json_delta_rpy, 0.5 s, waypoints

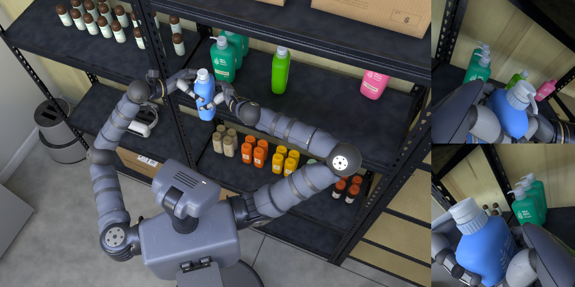R 474 -158 172, 38 80 -47, 90 -43 0, 80, tips 15 -8 123, 20 87 126, 3 87 127, -13 86 122, -28 75 109. L 468 -158 222, -43 -81 -39, -89 46 1, 86, tips 16 2 125, 20 -101 125, 4 -96 125, -12 -98 121, -28 -96 106. Camera -379 -96 1288, 50 -4 -86, -22 -97 -8

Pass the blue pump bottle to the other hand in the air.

{"right": {"position": {"x": -11.3, "y": 1.1, "z": 1.7}, "rotation": {"roll": -0.2, "pitch": -0.1, "yaw": -0.1}, "grip": 0.95, "thumb": {"thumb_x": 0.2, "thumb_y": -6.3, "thumb_z": -0.7}, "index": {"index_x": -0.2, "index_y": 8.9, "index_z": -0.2}, "middle": {"middle_x": 0.0, "middle_y": 9.4, "middle_z": -0.3}, "ring": {"ring_x": -0.1, "ring_y": 8.7, "ring_z": 0.5}, "little": {"little_x": 0.1, "little_y": 10.4, "little_z": 0.0}}, "left": {"position": {"x": -0.1, "y": -0.4, "z": 0.0}, "rotation": {"roll": -0.1, "pitch": -0.1, "yaw": 0.2}, "grip": 0.74, "thumb": {"thumb_x": 0.7, "thumb_y": -40.7, "thumb_z": -0.6}, "index": {"index_x": 0.0, "index_y": 19.3, "index_z": 3.0}, "middle": {"middle_x": 0.1, "middle_y": 18.2, "middle_z": -1.0}, "ring": {"ring_x": 0.0, "ring_y": 6.3, "ring_z": 1.0}, "little": {"little_x": -0.1, "little_y": -1.0, "little_z": -0.1}}}
